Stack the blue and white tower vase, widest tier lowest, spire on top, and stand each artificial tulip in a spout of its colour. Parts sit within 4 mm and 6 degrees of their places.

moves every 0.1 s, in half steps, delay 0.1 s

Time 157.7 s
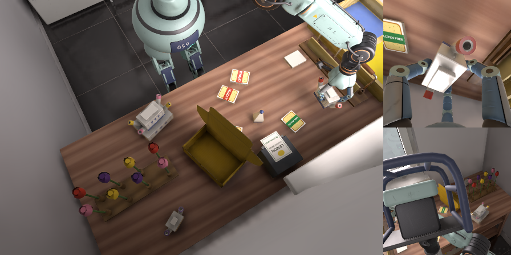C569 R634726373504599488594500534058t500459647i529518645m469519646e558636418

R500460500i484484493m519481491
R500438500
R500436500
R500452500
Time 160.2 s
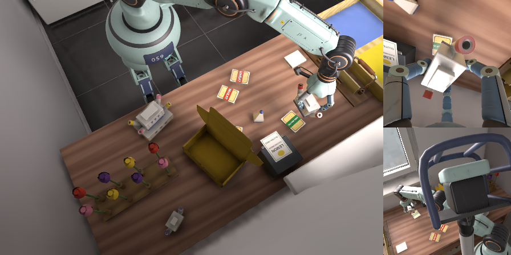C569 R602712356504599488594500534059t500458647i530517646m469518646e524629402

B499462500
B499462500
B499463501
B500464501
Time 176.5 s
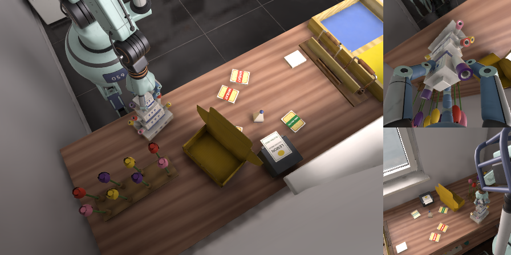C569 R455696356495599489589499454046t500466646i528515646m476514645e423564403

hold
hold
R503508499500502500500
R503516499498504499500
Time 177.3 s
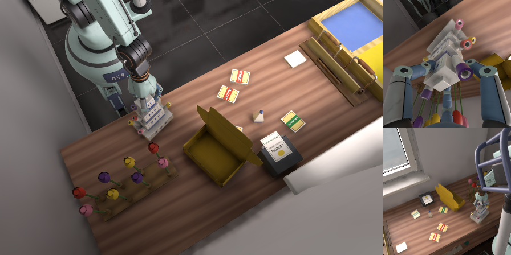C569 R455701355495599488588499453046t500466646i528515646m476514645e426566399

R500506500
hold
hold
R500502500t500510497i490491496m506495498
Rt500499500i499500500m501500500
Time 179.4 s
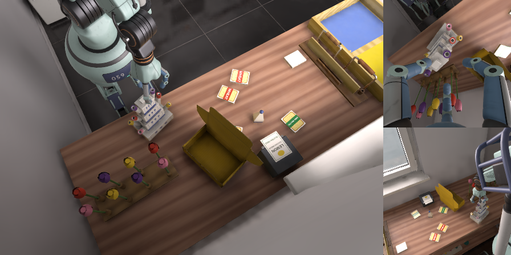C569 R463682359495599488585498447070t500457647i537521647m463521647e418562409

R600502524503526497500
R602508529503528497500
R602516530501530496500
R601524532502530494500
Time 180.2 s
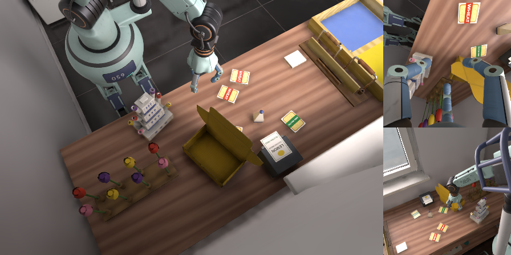C569 R509688371494600495551498414070t500457647i537521647m463521647e450575399

R602526489502532494500
R600532482502530494500
R596538474502528494500
R596542470502528494500
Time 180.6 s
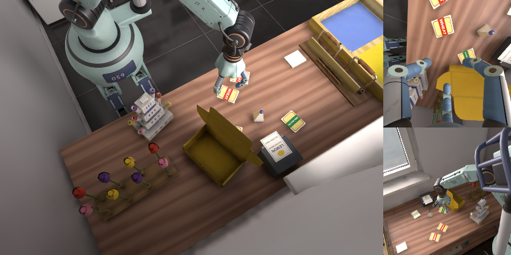C569 R529693369495600498531499405070t500457647i537521647m463521647e462584395

R591542466501524496500
R589544465501524496500
R585544464501522496500
R579544464501520496500
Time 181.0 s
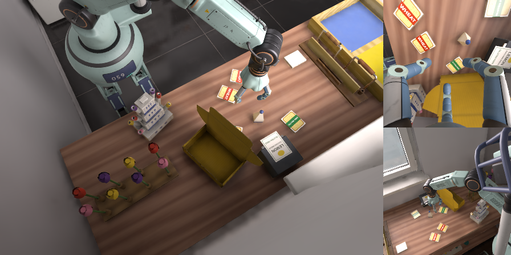C569 R552704362497600500510501400070t500457647i537521647m463521647e481608389

R562550470499516496500
R540562479499510496500
R521560488
R508546494499502497500
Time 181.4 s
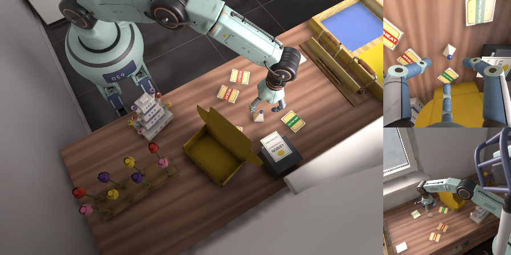C569 R563716357499600501499501400070t500457647i537521647m463521647e488626387

R503526497
hold
hold
hold
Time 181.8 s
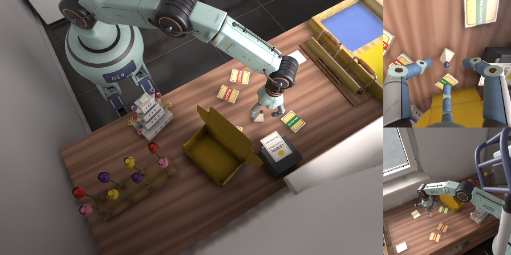C569 R564720356499600501499501400070t500457647i537521647m463521647e489628386

R498506499t500512500i490494500m510494500
R497516501
R499526502t500512500i489494500m511494500
R499532502t500505500i496497500m504498500
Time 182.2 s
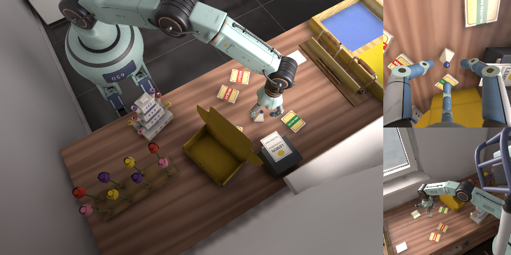C569 R564723356500600500499500400051t500467647i529517647m471517647e489629386

R500530500t500506499i493496498m507496498
R500520500t500504500i496498500m504498500
Rt500504500i496498500m504498500
R500502500t500503499i496498499m503498499
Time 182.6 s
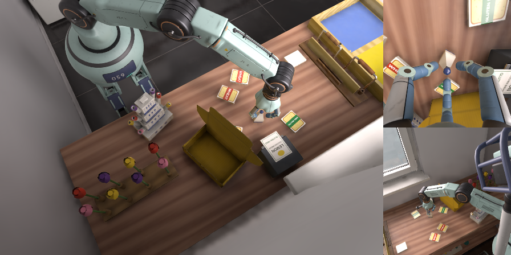C569 R564728356499600501499501400037t500473646i523513646m477513646e490632386

Rt500510497i487493495m512493495
Rt500503499i496497499m504498499
Rt500501502i499499502m501500502
Rt500500502i501500503m499501503
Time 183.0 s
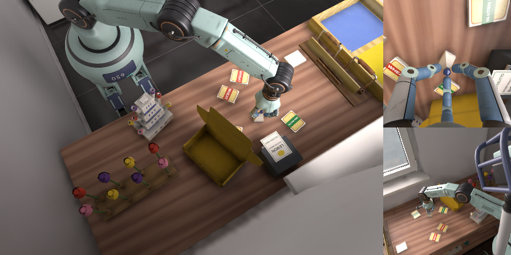C569 R564728356500600500499500400021t500480644i515509644m484509643e490632386

Rt500502501i499499502m501500502
Rt500505500i496498500m503498500
Rt500505500i495498500m504497500
Rt500505500i495497500m504497500
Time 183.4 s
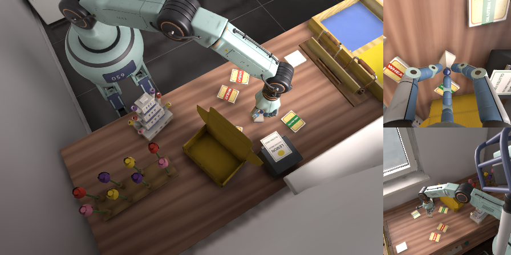C569 R564728356500600500499500400019t500482647i514508647m484509646e490632386

Rt500505500i496497500m504498500
Rt500505500i495497500m504498500
Rt500499500i500500499m504498500
Rm504498500
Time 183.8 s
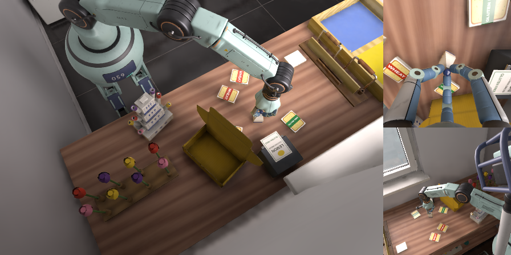C569 R564728356500600500499500400012t500485647i512508648m488507647e490632386

Rt500504498i495496497m503498498
Rt500510496i488493495m508495495
Rt500513495i485491493m511494493
Rt500511496
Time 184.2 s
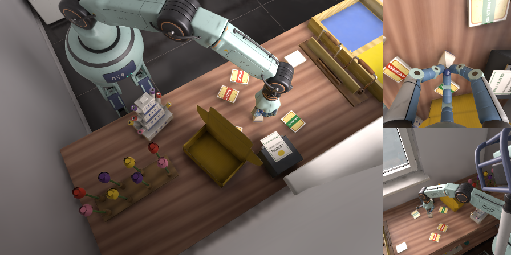C569 R564728356500600500499500400009t500486646i511507647m490506646e490632386

hold
Rt500509496
R500498500
R500490500
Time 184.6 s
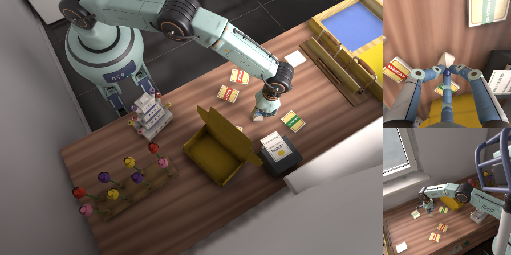C569 R564728356500600500499500400008t500487647i510507647m490506646e490632386

R500476500
R500458500
R500446500
R500454500t500511495i486490491m512494493
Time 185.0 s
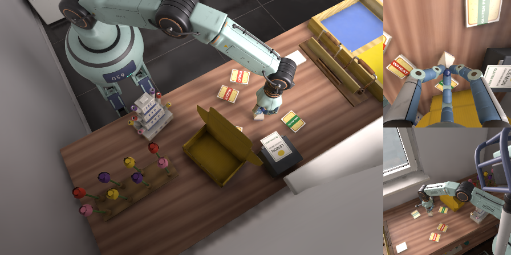C569 R564721356500600500499500400008t500487647i510507647m490506646e489628386

R500468500t500512494i484489490m514493492
R498484499t500513493i482489488m515492490
Rm515492491
R500500500
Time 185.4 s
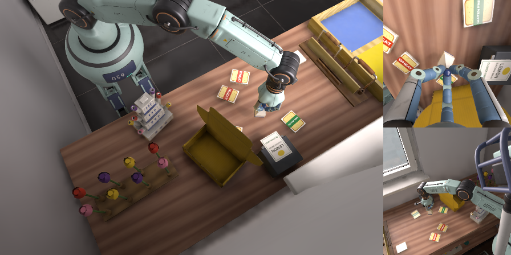C569 R564716356500600500499500400007t500488646i510507647m491506646e488624387

hold
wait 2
B497499500
B488496500
B475492500
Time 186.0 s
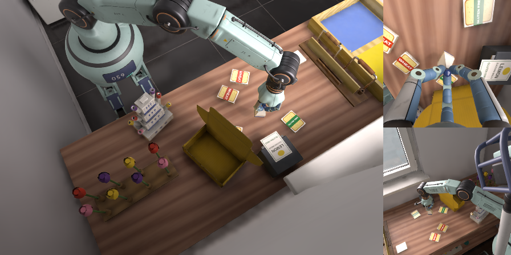C569 R564716356499600501499501400007t500488646i510507647m490506646e487625387

B463488501
Rm515493491 B453485501
Rt499510495i485490490m512495493 B446482501
Rt499508496i487491492m510496495 B443481501
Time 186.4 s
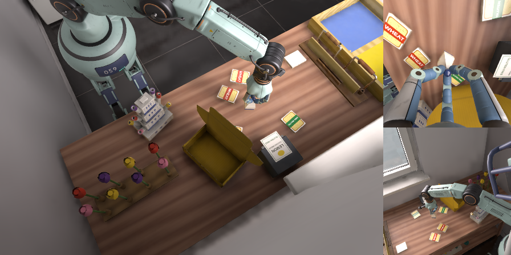C569 R552716367499600501499501400007t500488646i510507647m491506646e476625398

Rt499508496 B441481501
Rt499508496m510496495 B444482501
Rt499509496 B450484500
B458486500
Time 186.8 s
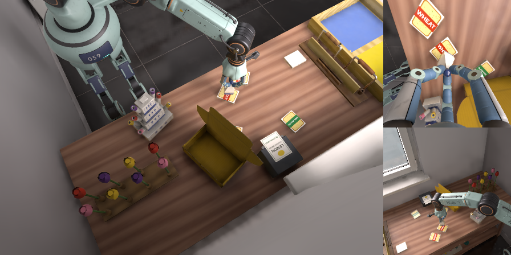C569 R530715388500600500499500400008t500488646i510507647m490506646e452625419

B469489501
B480493501
hold
hold
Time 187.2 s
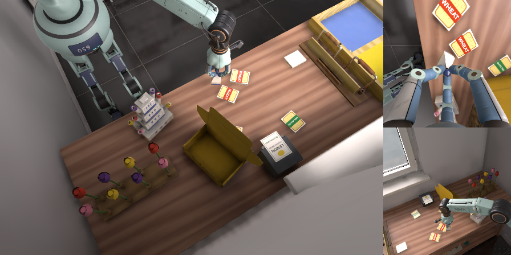C569 R520715396500600500499500400008t500487647i510507647m490506646e444624426

hold
hold
hold
hold
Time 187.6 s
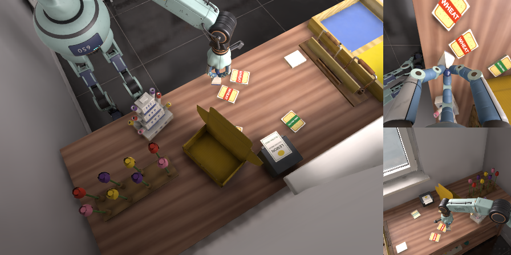C569 R521716395499600501499501400008t500487647i510507647m490506646e445625426

hold
hold
R493492496500498500500t499509495i486491491m510497495
R484480491500494500500t499509495
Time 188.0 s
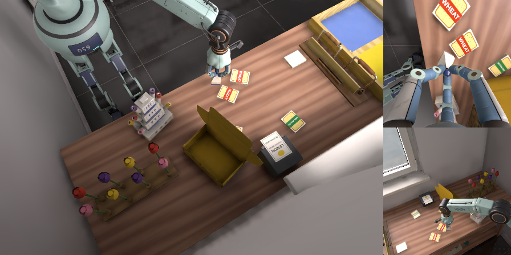C569 R521716396500600500499500400008t500487647i510507647m490506646e445625426

R469464479500490500500t499509495
R455452471500486500500t499509496
R445438461501482498500t499509496i485490491m511497495
R438432457499478497500t499509496
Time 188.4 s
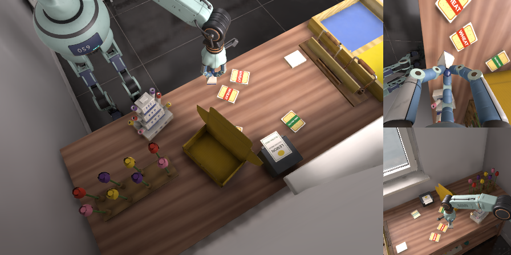C569 R515709392500600500506500400008t500488646i510507647m490506646e440616424

R436432458498476499500t499511495i484490489m512496494
R434434457500474500500t499512494i482489488m514495493
R433436455500472500500t499512494i481488487m515494492
R430438456500472500500t498512494
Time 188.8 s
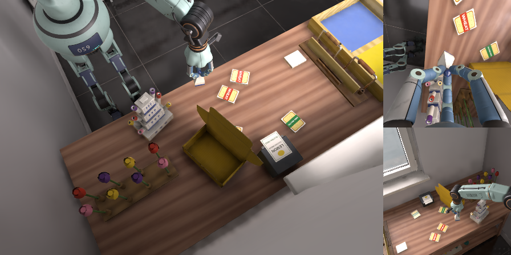C569 R501694382502600500524500403008t500488646i509508647m490506646e428600421

R430436458498470499500t498512494
R431436459499470497500t498512494
R431434461501468498500t498512494
R429436460500468500500t498512494
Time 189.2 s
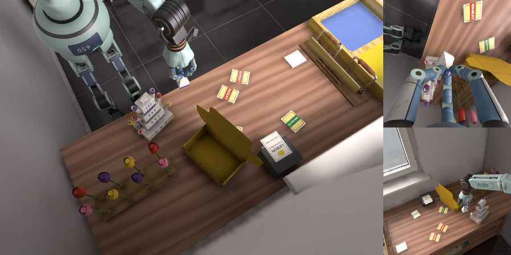C569 R484678371504600500548498412007t500488646i509508647m490506646e413587420

R427444459498470499500t498512494
R421454459498474499500t498512494
R419462459500476500500t498512494
R421468459500478500500t498512494
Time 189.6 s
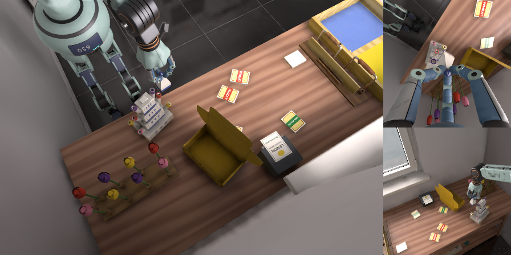C569 R468667363506600500566496425007t500488646i509508647m490506646e402580420

R433478466500482500500t498512494
R451492476500488500500t498512494
R471518484500492500500t498512494m515495492
R484540491499496502500t498510495i484489489m513496494
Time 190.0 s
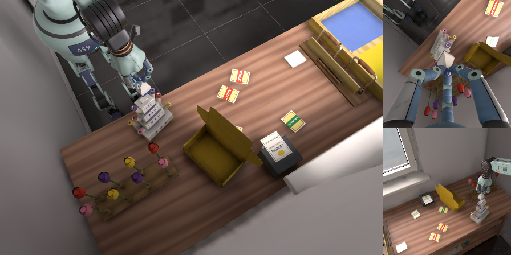C569 R456663356507600501574496433007t500488646i509508647m490506646e397578420

R493542496t499508496i486490490m510497495
R496530499t499508496
R498514499t499508496
Rt499508496
